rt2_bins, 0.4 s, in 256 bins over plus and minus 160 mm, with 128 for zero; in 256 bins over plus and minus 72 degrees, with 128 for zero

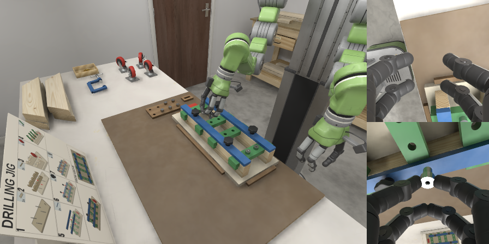R 579 0 1020, 32 -11 -94, 31 95 0, 10, tips 18 -13 145, 18 13 145, -18 4 142, -18 -5 142. L 456 363 1011, 0 0 -100, 98 -20 0, 33, tips 19 24 147, 18 -25 147, -18 -24 147, -18 24 147. Base. Camera 997 521 1481, -40 -68 -61, -85 52 -1

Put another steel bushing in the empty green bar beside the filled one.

0 115 179 110 128 128 128 255 128 128 128 128 128 128 128 128 128 128 128 128 128 128 128 128 128 128 189 128 128 128 128 128 128 128 128 128 128 128 128 128 128 128
